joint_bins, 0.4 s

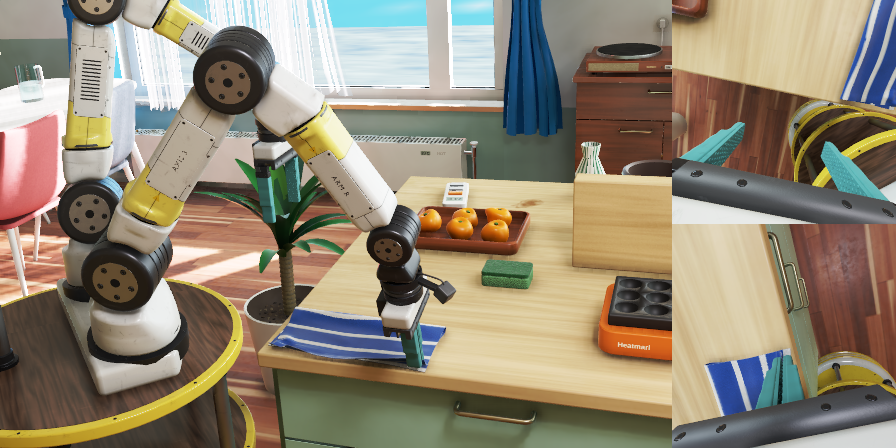R joints 33 25 2 120 12 27 4, 501 -343 22, 19 17 -97, -70 -66 -26, 2. L joints -14 7 -2 124 -11 52 -28, 449 108 171, 0 0 -100, -72 -69 0, 110. Camera -135 -1561 812, 36 86 -36, 91 -41 -8

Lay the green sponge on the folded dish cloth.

128 125 127 128 128 131 129 37 128 128 128 128 128 128 128 254
